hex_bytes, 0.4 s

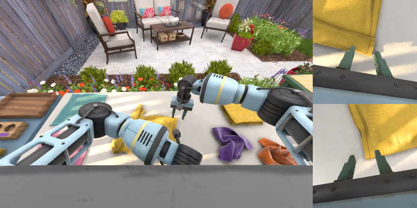R 126 526 327, -7 97 -22, -98 -3 19, 46. L 83 519 112, 2 96 27, 99 2 -14, 45. Base. Head 0 52. Camera 1363, 0 78 62, 100 0 0

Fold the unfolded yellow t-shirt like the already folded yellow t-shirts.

7AB82E85F82381A7149487998FE86783680C7BE965800800800800800
